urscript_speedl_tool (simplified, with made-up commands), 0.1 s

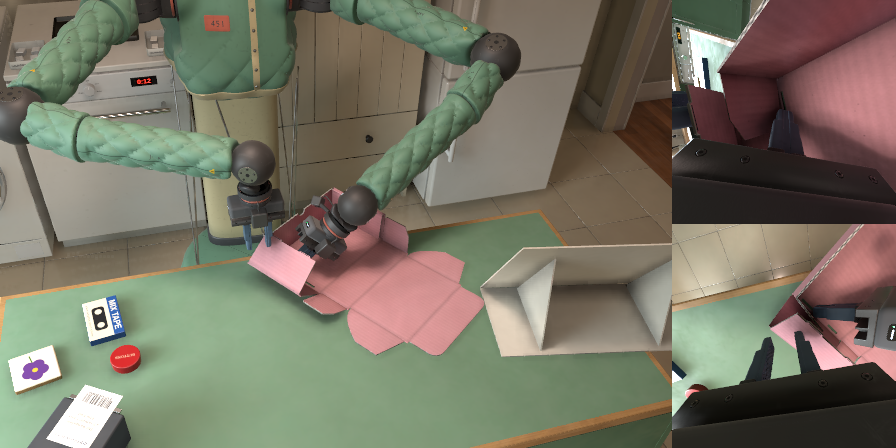R -140 981 1067, 0 100 0, 96 0 27, 30. L -70 1073 1090, -68 70 -19, 68 71 19, 0. Base. Camera 1092, 2 66 75, 100 -3 0

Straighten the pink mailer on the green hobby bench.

right: speedl(in_tool([-0.003, 0.001, 0.003, 0.00, 0.00, 0.00]), a=5)
right: rq_move(185)
left: speedl(in_tool([0.000, 0.000, 0.000, 0.00, 0.00, 0.00]), a=5)
left: rq_move(255)
set_base([0.000, 0.000, 0.00])
